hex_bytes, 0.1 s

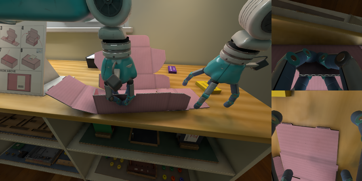R 228 177 282, -1 95 31, -66 22 -72, 120, tips 0 -67 123, 66 0 123, 0 67 123, -66 0 123. L -40 174 233, 0 100 5, -65 4 -76, 0, tips 0 6 121, 8 0 122, 0 -7 123, -7 0 123. Base. Head 0 31. Camera 224, 0 51 86, 100 0 0

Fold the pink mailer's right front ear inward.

7448638238127E08070B7800800800800800800800800800800800800800800800800800800FF7800800800800800800800800800800800800800800800800800
